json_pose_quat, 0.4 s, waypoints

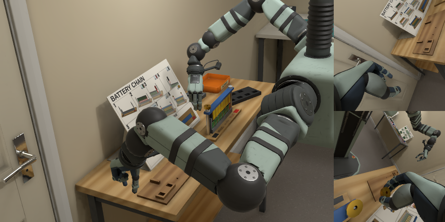R 482 -133 965, 2 0 -100, -36 93 -1, 20, tips 13 23 104, 19 56 105, 5 55 105, -9 35 47. L 413 419 993, 0 0 -100, -94 35 0, 16, tips 13 -19 105, 13 -60 105, 5 -36 62, -9 -34 55. Base. Camera -142 1116 1623, 47 -77 -43, -87 -49 -7
{"right": {"position": [0.482, -0.133, 0.965], "rotation": [0.010, -0.182, 0.983, -0.002], "gripper": 0.020, "thumb": [0.013, 0.023, 0.104], "index": [0.019, 0.056, 0.105], "middle": [0.005, 0.055, 0.105], "ring": [-0.009, 0.035, 0.047]}, "left": {"position": [0.413, 0.419, 0.993], "rotation": [0.001, 0.570, -0.822, -0.002], "gripper": 0.016, "thumb": [0.013, -0.019, 0.105], "index": [0.013, -0.060, 0.105], "middle": [0.005, -0.036, 0.062], "ring": [-0.009, -0.034, 0.055]}, "base": [0.000, 0.000, 0.000]}

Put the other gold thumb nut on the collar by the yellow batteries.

{"right": {"position": [0.476, -0.250, 0.979], "rotation": [0.010, -0.218, 0.976, -0.003], "gripper": 0.004, "thumb": [0.014, 0.036, 0.101], "index": [0.018, 0.048, 0.103], "middle": [0.005, 0.048, 0.103], "ring": [-0.009, 0.036, 0.047]}, "left": {"gripper": 0.017, "index": [0.013, -0.059, 0.105], "middle": [0.005, -0.036, 0.063], "ring": [-0.009, -0.034, 0.054]}}
